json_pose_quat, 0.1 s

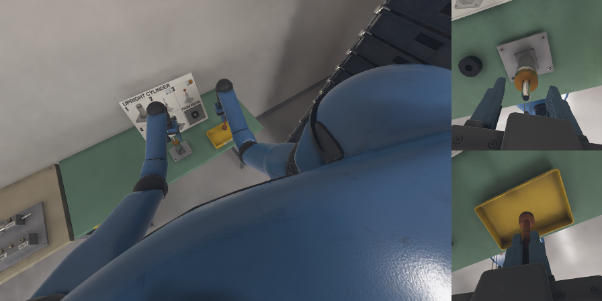R 569 -309 1021, 0 0 -100, -19 -98 0, 11. L 595 -10 1021, 0 0 -100, -41 -91 0, 58. Base. Camera 85 -32 1750, 38 -22 -90, -51 -86 0
{"right": {"position": [0.569, -0.309, 1.021], "rotation": [0.001, -0.995, 0.097, -0.002], "gripper": 0.011}, "left": {"position": [0.595, -0.010, 1.021], "rotation": [0.001, 0.978, -0.209, -0.001], "gripper": 0.058}, "base": [0.000, 0.000, 0.000]}

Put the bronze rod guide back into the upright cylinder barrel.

{"right": {"position": [0.568, -0.309, 1.021], "gripper": 0.000}, "left": {"position": [0.595, -0.006, 1.047], "gripper": 0.082}}
